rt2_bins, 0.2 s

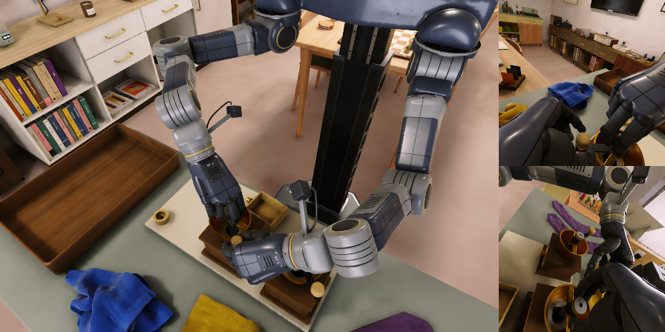R 572 -44 977, 0 1 -100, 38 93 1, 30, tips 15 25 124, 24 70 126, 6 69 125, -10 40 66, -22 39 59. L 620 14 972, -35 -66 -67, -89 46 1, 16, tips 15 -25 125, 16 -69 126, 6 -43 74, -10 -40 66, -21 -39 59. Base. Camera 855 217 1515, -56 -40 -73, -55 84 -4

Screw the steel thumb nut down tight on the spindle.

0 128 128 128 127 128 205 175 128 128 128 128 128 128 128 128 128 128 128 128 128 128 128 128 128 128 128 128 128 215 128 128 128 128 128 128 128 128 128 128 128 128 128 128 128 128 128 128
